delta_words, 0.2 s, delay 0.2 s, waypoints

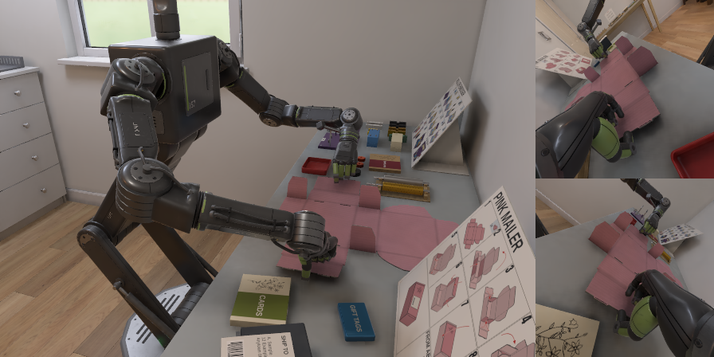R 94 576 746, 4 99 12, 31 -13 94, 16, tips 18 25 108, 17 68 108, 6 44 74, -10 40 66, -22 39 60. L 228 575 1198, -5 99 -13, 30 13 95, 16, tips 18 -25 108, 17 -68 108, 6 -44 75, -10 -40 66, -21 -39 60. Base. Camera 590, 0 42 91, 100 1 0

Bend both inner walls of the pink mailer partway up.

R right 2 up 11 away 7 tipaway 1 close 2t500502499i500500500m500500500r500500499l501499499 L left 1 up 10 near 6 cw 1 close 2t499497497i500500500m500500500r500500500l500500499 B500500500
